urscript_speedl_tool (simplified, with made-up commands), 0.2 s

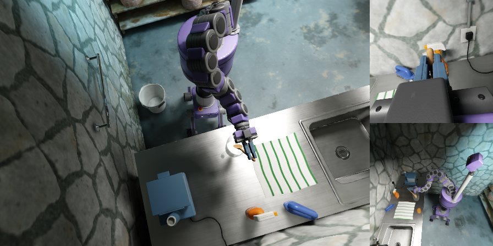R 225 902 145, 23 7 -97, -97 1 -23, 11. Base. Camera 1212, -7 94 32, 100 8 0

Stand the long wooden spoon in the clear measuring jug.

speedl(in_tool([-0.124, 0.004, -0.013, 0.00, 0.00, 0.00]), a=5)
rq_move(255)
set_base([0.000, 0.000, 0.00])
